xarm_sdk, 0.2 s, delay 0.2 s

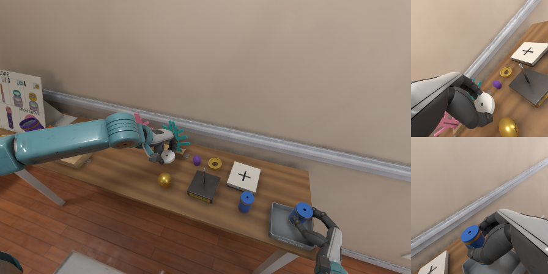R 410 -183 888, 71 59 -38, 64 -77 0, 35, tips 15 22 124, 21 72 125, 4 72 125. L 459 272 937, 0 0 -100, -98 18 0, 43, tips 15 -18 124, 21 -77 125, 5 -77 125. Base. Camera 127 25 1422, 67 22 -71, 31 -95 0
right.set_servo_cartesian([410.4, -182.8, 887.8, -179.7, -67.8, 39.6])
right.set_gripper_position(307)
right.move_thumb(14.6, 22.4, 124.2)
right.move_index(21.5, 71.9, 124.9)
right.move_middle(4.2, 72.4, 124.8)
left.set_servo_cartesian([458.9, 271.7, 936.7, 179.8, 0.0, -100.2])
left.set_gripper_position(384)
left.move_thumb(15.3, -18.3, 124.4)
left.move_index(20.9, -76.6, 125.2)
left.move_middle(4.6, -76.8, 125.2)
base.move(0.0, 0.0, 0.0)

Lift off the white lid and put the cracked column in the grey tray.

right.set_servo_cartesian([410.7, -183.0, 854.8, -179.7, -67.8, 39.7])
right.set_gripper_position(176)
right.move_thumb(20.6, 57.4, 111.2)
right.move_index(20.2, 45.6, 116.1)
right.move_middle(4.4, 60.0, 120.8)
left.set_servo_cartesian([458.9, 271.7, 936.6, 179.8, 0.0, -100.2])
left.set_gripper_position(255)
left.move_thumb(18.8, -56.5, 111.2)
left.move_index(20.2, -49.2, 117.4)
left.move_middle(4.1, -62.6, 120.7)
base.move(-0.1, 0.0, 0.0)
